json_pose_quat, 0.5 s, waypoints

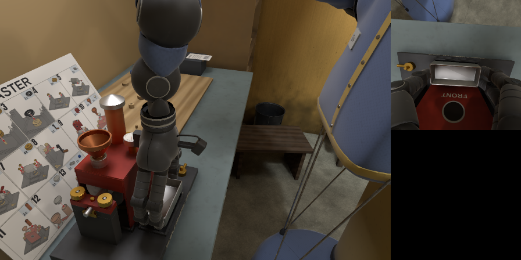R 547 288 866, 0 -1 -100, 8 100 -1, 105, tips 0 -66 176, 15 62 178, -15 61 178. Camera 420 673 1293, 13 -83 -55, -98 -18 3
{"arm": {"position": [0.547, 0.288, 0.866], "rotation": [0.001, 0.042, 0.999, -0.003], "gripper": 0.105, "thumb": [0.000, -0.066, 0.176], "index": [0.015, 0.062, 0.178], "middle": [-0.015, 0.061, 0.178]}}

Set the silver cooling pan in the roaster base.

{"arm": {"position": [0.547, 0.288, 0.862], "rotation": [0.002, 0.042, 0.999, -0.004], "gripper": 0.090, "thumb": [0.000, -0.052, 0.177], "index": [0.015, 0.050, 0.178], "middle": [-0.015, 0.050, 0.178]}}
